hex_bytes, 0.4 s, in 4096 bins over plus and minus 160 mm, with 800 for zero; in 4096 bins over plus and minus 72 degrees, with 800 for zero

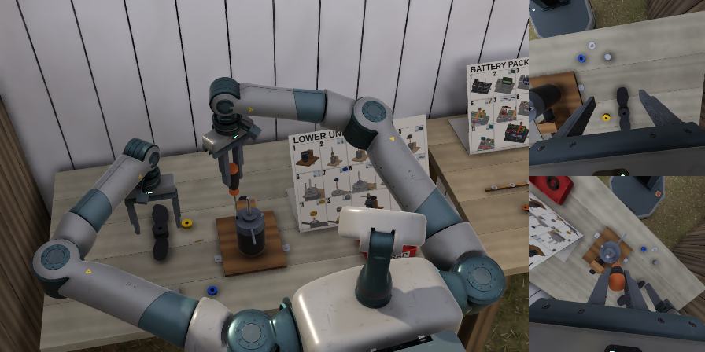R -118 1121 1139, 0 100 0, -73 0 -68, 29. L -327 1259 1100, 0 100 0, -98 0 -18, 98. Camera 2287, -2 70 71, 100 3 0

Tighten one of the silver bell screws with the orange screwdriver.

8087E38017FD7FFD48FFA8008008008008008003B1
